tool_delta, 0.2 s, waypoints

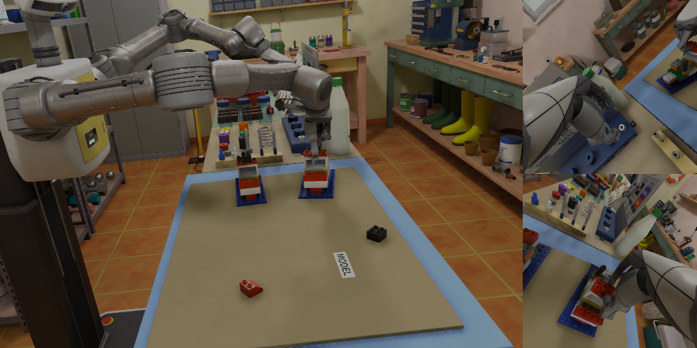R 114 399 1119, 0 100 1, 23 -1 97, 13, tips 16 30 123, 18 71 124, 7 49 68, -11 46 60. L 49 291 1445, 0 100 0, -99 0 17, 44, tips 14 -21 134, 26 -81 135, 7 -81 135, -11 -44 71. Base. Camera 520, -4 37 93, 100 9 0

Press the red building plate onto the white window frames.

R500499515500500501487t503531487i505471483m500500500r500500500 L500499500500500500499t500501500i500499500r500500499 B500500500
